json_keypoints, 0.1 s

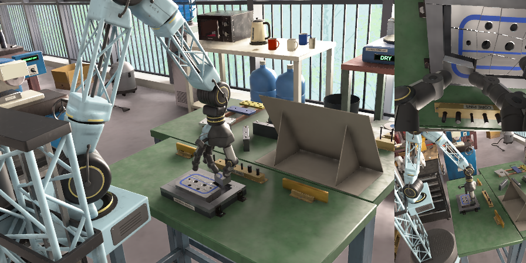R 511 -144 103, 1 -1 -100, 17 99 0, 25, tips 0 -25 176, 30 94 177, 0 23 178, -30 100 175. Camera -524 -843 767, 74 56 -38, 57 -82 -9
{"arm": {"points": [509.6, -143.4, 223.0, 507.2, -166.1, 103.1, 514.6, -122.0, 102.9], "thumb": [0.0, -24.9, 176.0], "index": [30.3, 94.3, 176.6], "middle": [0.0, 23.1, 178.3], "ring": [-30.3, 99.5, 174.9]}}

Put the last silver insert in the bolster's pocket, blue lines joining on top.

{"arm": {"points": [510.3, -138.7, 209.7, 509.0, -154.4, 89.8, 514.0, -124.6, 89.6], "thumb": [0.0, -1.0, 165.6], "index": [30.3, 94.2, 176.7], "middle": [0.0, -12.8, 160.4]}}
